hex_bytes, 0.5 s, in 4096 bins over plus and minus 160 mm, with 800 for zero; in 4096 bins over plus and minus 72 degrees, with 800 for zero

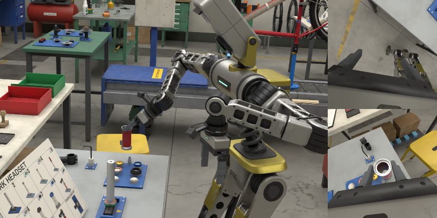R -122 768 2051, -74 65 19, 25 0 97, 48. L 172 630 1340, 0 100 0, -29 0 96, 110. Base. Camera 1662, 1 31 95, 100 -5 0

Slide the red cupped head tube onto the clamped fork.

B2E37654A88F7EE77BA72800800800800800800000800800800
